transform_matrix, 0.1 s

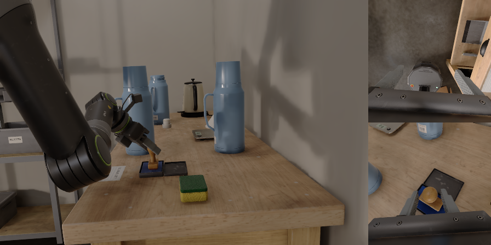R 497 -454 73, 42 -57 -71, -81 -59 0, 47. L 600 -18 159, 0 0 -100, 0 -100 0, 110. Camera -381 -521 315, 98 -4 -18, -5 -100 -5
right matrix: 0.417 -0.805 0.422 0.497 -0.570 -0.593 -0.569 -0.454 0.708 -0.003 -0.706 0.073; gripper: 0.047
left matrix: 1.000 0.002 -0.002 0.600 0.002 -1.000 0.002 -0.018 -0.002 -0.002 -1.000 0.159; gripper: 0.110

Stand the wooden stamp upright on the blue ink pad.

right gripper: 0.054
left matrix: 1.000 0.001 -0.001 0.600 0.001 -1.000 0.001 -0.018 -0.001 -0.001 -1.000 0.159
